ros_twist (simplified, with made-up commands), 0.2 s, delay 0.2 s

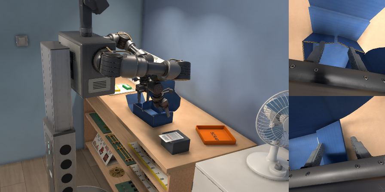R 533 -87 875, 43 1 -90, 1 -100 0, 69. L 511 131 882, 1 0 -100, 100 1 1, 59. Base. Camera -500 -1391 1629, 52 77 -36, 84 -53 6

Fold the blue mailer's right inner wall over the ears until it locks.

right_twist: {linear: {x: 0.004, y: -0.037, z: -0.069}, angular: {x: 0.00, y: 0.00, z: 0.00}}
right_gripper: {position: 0.069}
left_twist: {linear: {x: 0.000, y: 0.000, z: 0.000}, angular: {x: 0.00, y: 0.00, z: 0.00}}
left_gripper: {position: 0.060}
cmd_vel: {linear: {x: 0.000, y: 0.000}, angular: {z: 0.00}}
